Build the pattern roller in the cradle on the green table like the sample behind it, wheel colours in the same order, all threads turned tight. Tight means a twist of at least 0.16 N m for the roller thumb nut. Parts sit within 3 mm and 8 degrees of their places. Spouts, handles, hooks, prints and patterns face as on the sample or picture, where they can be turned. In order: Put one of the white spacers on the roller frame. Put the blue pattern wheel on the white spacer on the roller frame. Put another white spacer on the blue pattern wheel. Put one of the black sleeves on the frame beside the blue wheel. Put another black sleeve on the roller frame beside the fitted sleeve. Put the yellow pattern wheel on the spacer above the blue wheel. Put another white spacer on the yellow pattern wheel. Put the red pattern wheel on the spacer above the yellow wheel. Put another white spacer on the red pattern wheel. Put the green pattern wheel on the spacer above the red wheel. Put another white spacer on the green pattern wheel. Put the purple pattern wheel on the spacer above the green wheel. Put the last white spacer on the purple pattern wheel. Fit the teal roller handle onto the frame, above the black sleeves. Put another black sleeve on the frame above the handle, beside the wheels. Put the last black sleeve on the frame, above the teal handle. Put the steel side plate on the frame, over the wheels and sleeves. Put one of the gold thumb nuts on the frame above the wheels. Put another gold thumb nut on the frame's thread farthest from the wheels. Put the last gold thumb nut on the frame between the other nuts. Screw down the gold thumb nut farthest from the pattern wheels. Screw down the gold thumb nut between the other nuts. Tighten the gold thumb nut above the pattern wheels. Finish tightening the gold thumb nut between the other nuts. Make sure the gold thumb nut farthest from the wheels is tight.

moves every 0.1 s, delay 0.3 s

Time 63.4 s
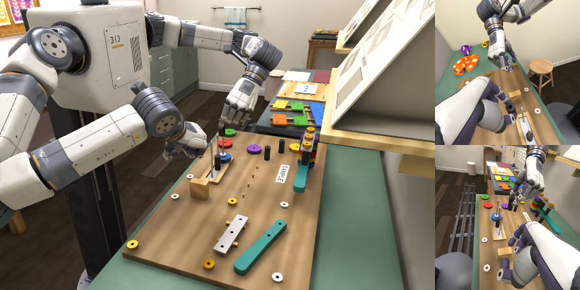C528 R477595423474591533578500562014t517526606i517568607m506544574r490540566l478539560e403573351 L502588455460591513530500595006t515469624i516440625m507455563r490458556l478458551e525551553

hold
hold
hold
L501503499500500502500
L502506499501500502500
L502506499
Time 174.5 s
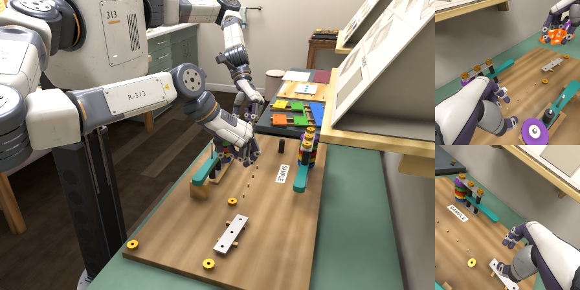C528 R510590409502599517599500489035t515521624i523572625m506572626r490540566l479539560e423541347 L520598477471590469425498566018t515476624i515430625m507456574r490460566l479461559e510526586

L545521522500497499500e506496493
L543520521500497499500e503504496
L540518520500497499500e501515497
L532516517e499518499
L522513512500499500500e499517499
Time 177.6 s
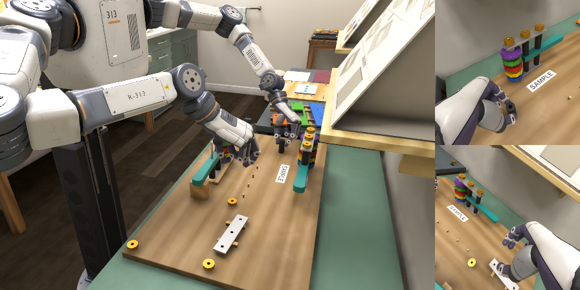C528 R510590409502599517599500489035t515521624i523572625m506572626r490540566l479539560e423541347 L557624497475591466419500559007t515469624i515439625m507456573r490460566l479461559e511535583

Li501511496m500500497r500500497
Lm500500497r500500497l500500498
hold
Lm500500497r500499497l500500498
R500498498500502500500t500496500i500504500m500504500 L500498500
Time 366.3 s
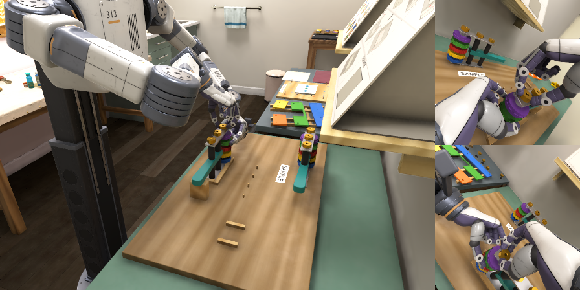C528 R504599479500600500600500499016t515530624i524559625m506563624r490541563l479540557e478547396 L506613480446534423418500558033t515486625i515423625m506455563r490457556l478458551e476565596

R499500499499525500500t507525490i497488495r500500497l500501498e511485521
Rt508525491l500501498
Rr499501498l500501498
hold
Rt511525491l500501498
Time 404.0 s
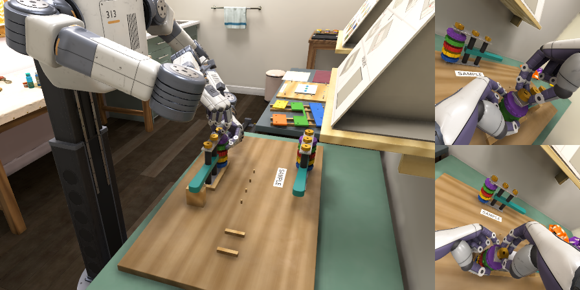C528 R501599471500600500581500441012t510533623i525562626m506558625r490541557l478541552e480548403 L502613473446534423418500558031t516484624i516422625m506455563r490457556l478458551e476569593

hold
Lt500477495i502522496
hold
hold
Rt518526489
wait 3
Ri497489497
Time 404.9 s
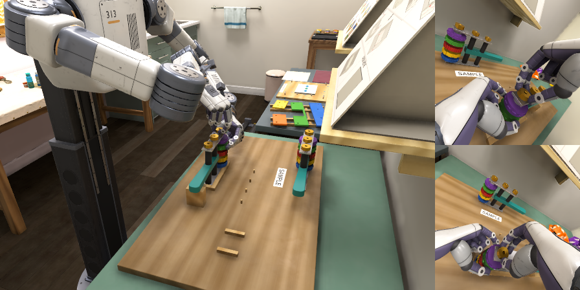C528 R501599471500600500581500441012t511533623i526563626m507559625r490541557l478541552e480548403 L502613473446534423418500558031t516484624i516421625m506455563r490457556l478458551e476569593

hold
hold
hold
hold
R502500502t509513496i498494499m500494497
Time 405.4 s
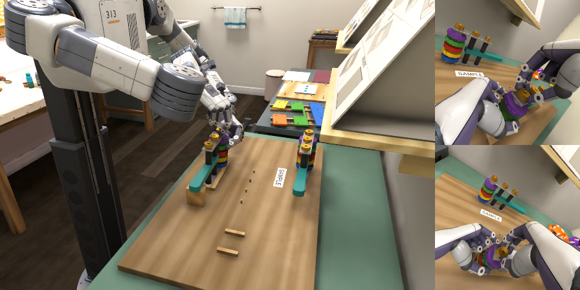C528 R501599471500600500581500441012t513534624i526564626m507559625r490541557l478541552e480548403 L502613473446534423418500558031t516484624i516421625m506455563r490457556l478458551e476569593

Rt499500500i500499500m500501500
Rt500498500i500502500m500502500
Rt500496500i500504499m500505500
Rt502492500i500508499m500509500r500500502l500499502
Rt503492500i498505499m500510500r500499504l500499503
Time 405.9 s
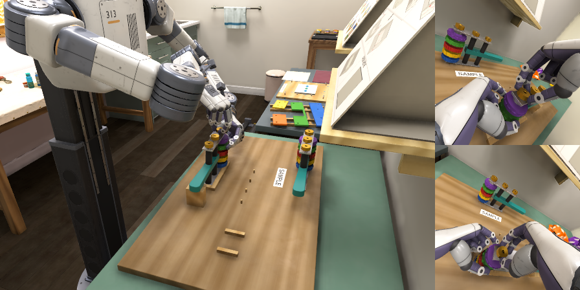C528 R501599471500600500581500441014t513533624i527565627m507559625r490541557l478541552e480548403 L502613473446534423418500558031t516483624i516421625m506455563r490457556l478458551e476569593

Rt504493500i497501499 Lt499477495i502523495
Rt502498501m500503501r500499506l501499505
Rt500501501i499498500m500500501
Rt499502500r500500504l501499504
Rm500499500
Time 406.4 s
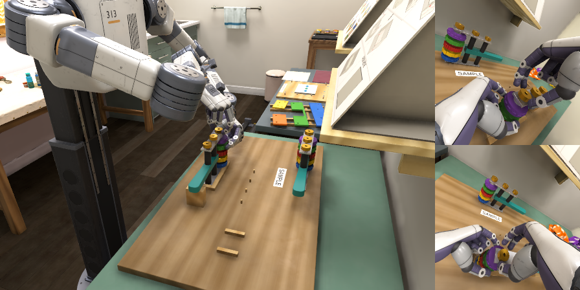C528 R501599472500600500581500441032t515524624i525571626m506569625r490540560l478540554e480548404 L502613473446534423418500558031t516484624i516421625m506455563r490457556l478458551e476569593

Rr500500502
Rr500500501
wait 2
R500491500t500498500i499501500m500502500e505486500
R500481499500499500500e509472499
R500475497500496500500e509464495
R499477496500493500500i500501500e506464491
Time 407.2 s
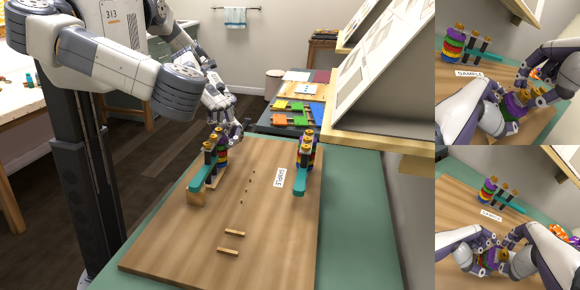C528 R501599471500600500581500441030t515524624i524569626m507569625r490540566l479539559e480548404 L502613473446534423418500558031t515484624i516422625m506455563r490457556l478458551e476569593

R498485494500490500500e503466488
R498495492500488500500e499475485
R498502492500488501500
R498505492500487500500
R497507492500487500500
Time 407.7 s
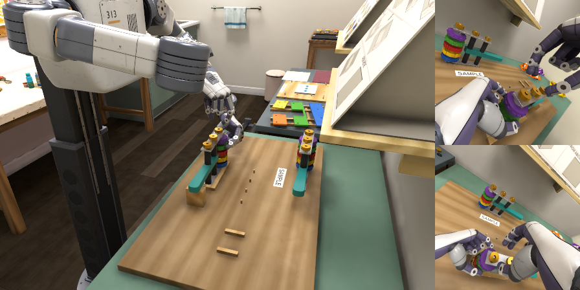C528 R501589470500600500586500448033t515523624i523571626m507571625r490540566l479539559e484532401 L502613473446534423418500558031t515484624i516422625m506455563r490457556l478458551e476569593

R497507491500487500500
R498506491500488500500
R497506492500488500500
R498507492500487500500
R498507492500487500500
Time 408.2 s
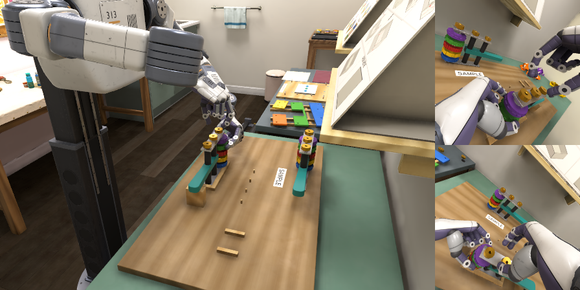C528 R499591466500600500594500466033t515523624i523571626m507571625r490540566l479539559e481528392 L502613473446534423418500558031t515484624i516422625m506455563r490457556l478458551e476569593

R498507491500487500500e490493482
R497508492500488500500 Lt501476495i501522496
R498510494501490500500
R498512496501493501500
R499509497
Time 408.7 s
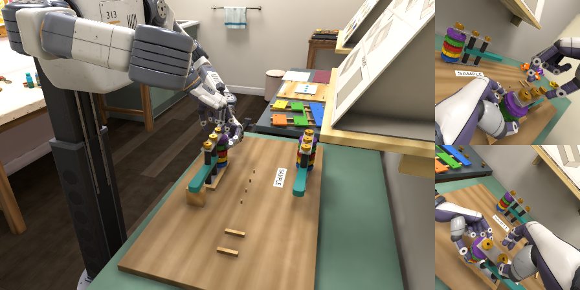C528 R498594462500600500599500488033t515523624i523571626m507571625r490540566l479539559e476526383 L502613473446534423418500558031t515484624i516422625m506455563r490457556l478458551e476569593

R500504499500499500500
Lt501477496i502521496
hold
hold
Rt500504500i500494500m500495500
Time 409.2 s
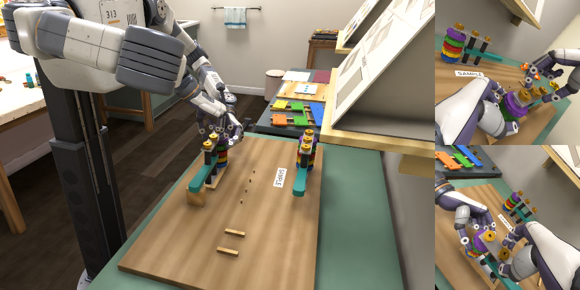C528 R497599460500600500600500501033t515523624i523571626m507571625r490540566l479539559e473527379 L502613473446534423418500558031t515484624i515422625m506455563r490457556l478458551e476569593

hold
Rt500504500i500494500m500495500
Rt500504501i500494500m500495500
Rt500503500i500494500m500495500
Rt500504500i500494500m500495500
Rt500500499i500499500
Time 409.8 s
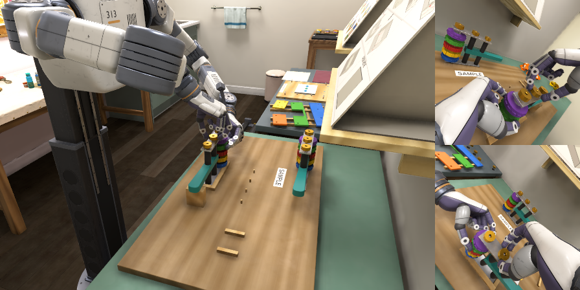C528 R497599460500600500600500501024t515526624i523565626m507566625r490540566l479539559e473527379 L502613473446534423418500558031t516484625i516422625m506455563r490457556l478458551e476569593

Rt501512497i499493498m499495498r500500499
Rt502524492i498488495m499490495r500500497l500501498
Rt503532487i497484493m499486492l501500497
R500500500500510500500t503531488r500500497l501500497
R501500499500527500500i497484494m500486493r500500497l501501497e511516521
R501500499500540500500r500500497l501500498
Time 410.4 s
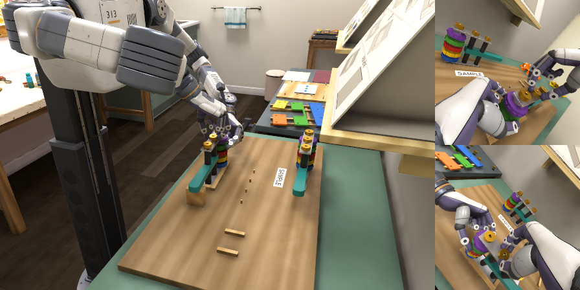C528 R497599460500600500600500501017t515529624i524561626m506562625r490540565l479539559e473527379 L502613473446534423419500558031t516484625i516422625m506455563r490457556l478458551e476569593

R500500500499545500500r500500497l500500498e515527536
R499500500499536500500r500501497l500500498
R500500499499519500500
R500500499500506500500
Rt506530488m498484493r500501498l500501498 Lt500476495i502522496
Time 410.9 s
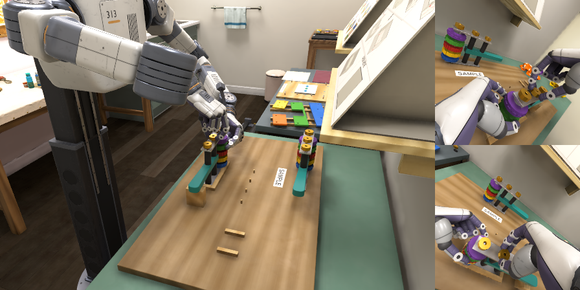C528 R497599460500600501589500455016t514530624i524560625m507562625r490540560l479539555e478536389 L502613473446534423419500558031t516484625i516422625m506455563r490457556l478458551e476569593

hold
Rt505523492i498489496m498488495
Rt502508498i499496499m500496498r500500501l500500501
Rt500499500i500501500m501501500
Rt500497500i500503500m501503500 Lt500475494i501523495
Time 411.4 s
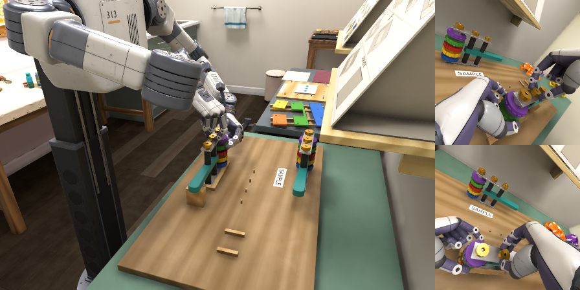C528 R497599460500600500580500440016t513530624i524560625m507562625r490541558l479540552e479539393 L502613473446534423419500558031t516484625i516422625m506455563r490457556l478458551e476569593

Rt500495500i500505500m501505500l500499501
Rt501495500i500508500m500506500r500500502l500500502
Rt502497500i499508500m499504500l500500502
Rt502499500i500504500m499501500r500499506l501499505
R500500500500497500500t501501500l501499504 Lt500476495i501522496
R501500500500482500500i500499500r500499504l501499504
